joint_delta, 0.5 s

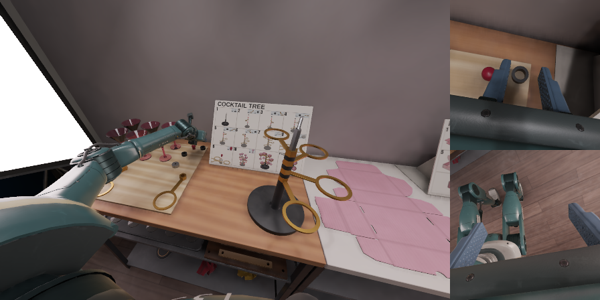R joints 145 72 -97 139 -43 106 -107, 215 -250 306, 0 0 -100, 0 -100 0, 110. L joints 63 52 -64 66 -130 44 33, 689 455 83, 73 14 -67, 20 -98 1, 38. Torso joints 328. Base. Head 25 34. Camera 109 38 494, 75 35 -56, 43 -90 0

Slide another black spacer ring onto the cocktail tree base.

L477448495406494440481500 B500500500
